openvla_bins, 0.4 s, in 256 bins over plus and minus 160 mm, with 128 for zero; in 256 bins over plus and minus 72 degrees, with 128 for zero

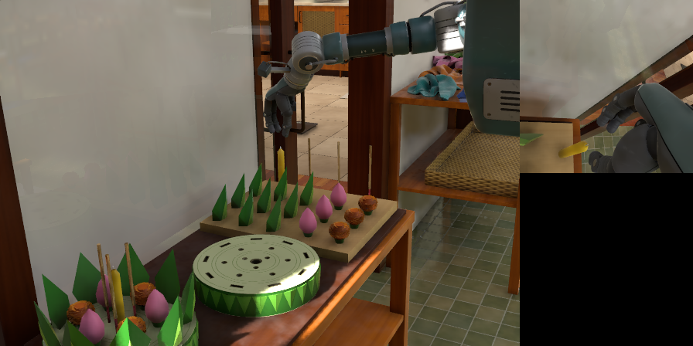R 48 -106 1546, 5 94 34, -50 -27 82, 31, tips 15 24 124, 24 70 125, 6 70 125, -10 40 66, -21 39 59. Base. Camera 601, -4 -94 -34

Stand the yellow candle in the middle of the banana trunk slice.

129 164 140 128 128 128 84 128 128 128 128 128 128 128 128 128 128 128 128 128 128 128 128 128 128
